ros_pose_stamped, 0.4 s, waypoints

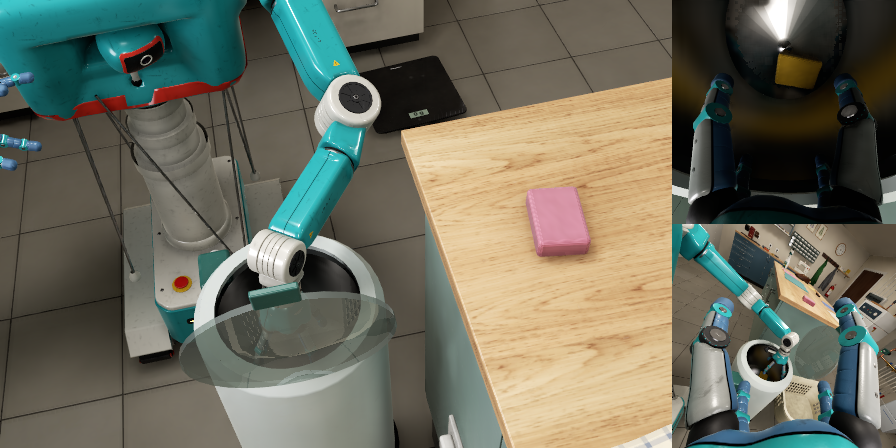R 396 -119 984, 17 98 -12, 95 -20 -25, 126, tips 0 -73 123, 72 0 123, 0 72 123, -72 0 123. L 607 191 577, 13 -6 -99, -54 84 -12, 126, tips 0 73 123, 73 0 124, 0 -68 125, -68 0 125. Camera 1293 242 1702, -64 5 -77, 18 98 -9
right_pose: {position: {x: 0.3965, y: -0.1192, z: 0.9839}, orientation: {x: -0.630, y: -0.407, z: -0.449, w: 0.486}}
right_gripper: {position: 0.1261}
right_thumb: {thumb_x: 0.0000, thumb_y: -0.0725, thumb_z: 0.1232}
right_index: {index_x: 0.0724, index_y: 0.0000, index_z: 0.1233}
right_middle: {middle_x: 0.0000, middle_y: 0.0724, middle_z: 0.1233}
right_ring: {ring_x: -0.0724, ring_y: 0.0000, ring_z: 0.1233}
left_pose: {position: {x: 0.6066, y: 0.1913, z: 0.5770}, orientation: {x: -0.283, y: 0.957, z: -0.046, w: 0.053}}
left_gripper: {position: 0.1261}
left_thumb: {thumb_x: 0.0000, thumb_y: 0.0726, thumb_z: 0.1235}
left_index: {index_x: 0.0729, index_y: 0.0000, index_z: 0.1236}
left_middle: {middle_x: 0.0000, middle_y: -0.0677, middle_z: 0.1247}
left_ring: {ring_x: -0.0678, ring_y: 0.0000, ring_z: 0.1251}

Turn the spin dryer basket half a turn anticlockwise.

right_pose: {position: {x: 0.3978, y: -0.1192, z: 0.9834}, orientation: {x: -0.630, y: -0.406, z: -0.449, w: 0.487}}
left_pose: {position: {x: 0.6132, y: 0.2076, z: 0.5767}, orientation: {x: -0.402, y: 0.913, z: -0.039, w: 0.056}}
left_thumb: {thumb_x: 0.0000, thumb_y: 0.0720, thumb_z: 0.1234}
left_index: {index_x: 0.0721, index_y: 0.0000, index_z: 0.1237}
left_middle: {middle_x: 0.0000, middle_y: -0.0893, middle_z: 0.1143}
left_ring: {ring_x: -0.0873, ring_y: 0.0000, ring_z: 0.1154}
